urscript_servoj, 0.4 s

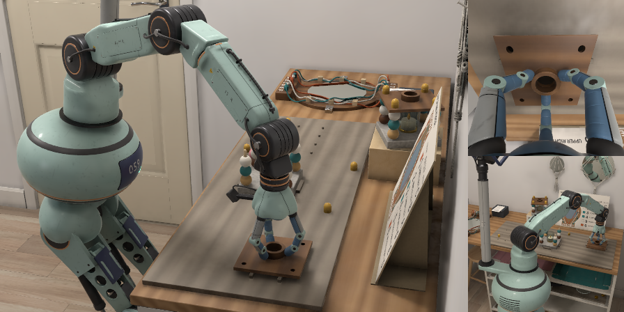R joints 32 57 61 5 56 -93, 531 -346 822, -1 0 -100, 51 86 -1, 43, tips 0 -30 146, 25 15 146, -25 14 145. Torso joints 268. Base. Camera 832 -1617 1640, -26 87 -42, 96 27 -3
servoj([0.5520, 1.0006, 1.0583, 0.0846, 0.9691, -1.6270])
rq_move(178)
set_thumb([0.000, -0.030, 0.146])
set_index([0.025, 0.015, 0.146])
set_middle([-0.025, 0.014, 0.145])
set_torso([0.268])
set_base([0.000, 0.000, 0.0000])

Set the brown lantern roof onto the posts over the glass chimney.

servoj([0.5514, 0.9770, 1.0726, 0.0846, 0.9775, -1.6259])
rq_move(206)
set_thumb([0.000, -0.016, 0.141])
set_index([0.007, 0.004, 0.138])
set_middle([-0.007, 0.005, 0.138])
